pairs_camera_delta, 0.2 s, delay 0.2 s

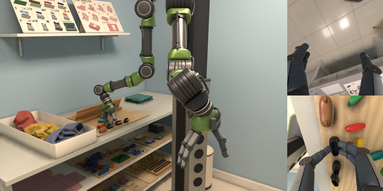R -228 192 1768, 2 97 23, -82 -12 56, 16, tips 0 -17 145, 12 15 146, -12 16 146. L 180 184 780, 1 97 23, 94 -9 33, 126, tips 0 75 145, 12 -74 147, -12 -74 147. Base. Camera 632, -1 -97 -23

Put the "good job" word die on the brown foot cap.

R: position x=-15 y=-35 z=+7 rotation rx=+0.7 ry=-9.7 rz=+1.9 grip=-15 thumb thumb_x=+0 thumb_y=+10 thumb_z=-3 index index_x=+0 index_y=-8 index_z=-3 middle middle_x=+0 middle_y=-6 middle_z=-2 | L: position x=+0 y=+0 z=+0 rotation rx=-0.1 ry=+0.0 rz=+0.0 | base forward=+0 left=+0 turn_left=+0.0
